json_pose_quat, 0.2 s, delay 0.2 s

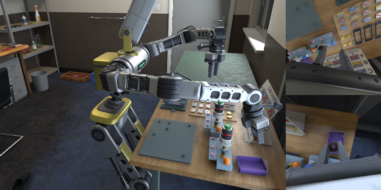R 662 -199 156, 31 14 -94, 42 -91 0, 25. L 459 131 286, 1 0 -100, 52 85 0, 36. Base. Camera 472 -1044 703, -29 86 -43, 95 32 -2
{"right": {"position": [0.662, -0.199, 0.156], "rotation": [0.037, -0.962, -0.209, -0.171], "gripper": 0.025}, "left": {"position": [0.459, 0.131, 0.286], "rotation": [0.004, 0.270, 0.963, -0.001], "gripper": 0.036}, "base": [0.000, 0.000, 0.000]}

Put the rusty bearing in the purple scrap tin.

{"right": {"position": [0.674, -0.198, 0.081], "rotation": [0.037, -0.961, -0.214, -0.171], "gripper": 0.013}, "left": {"position": [0.458, 0.132, 0.285], "rotation": [0.002, 0.271, 0.963, 0.000]}}
